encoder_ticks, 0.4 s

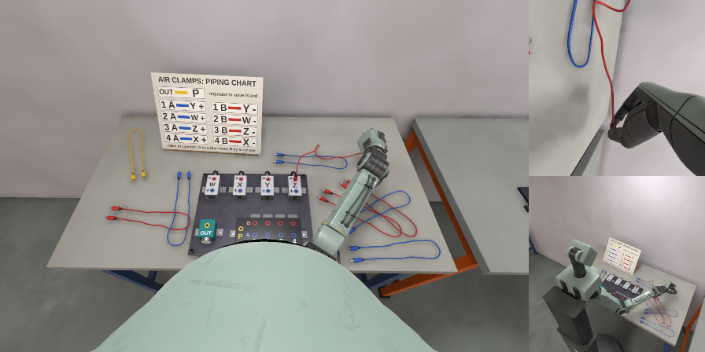R joints 36 24 80 14 -38 -84, 701 -449 88, 32 -80 -50, 93 36 3, 0, tips 19 42 149, 22 70 151, 8 54 76, -14 52 68. Torso joints 673. Base. Head 0 56. Camera 102 0 782, 56 0 -83, 0 -100 0
2460,2319,2961,2203,1619,1097,0,19,42,149,22,70,151,8,54,76,-14,52,68,673,0,0,2048,2049,2685

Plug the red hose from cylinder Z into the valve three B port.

2459,2320,2957,2201,1621,1098,0,20,53,146,23,59,148,8,53,76,-13,51,68,674,-53,0,2048,2049,2685
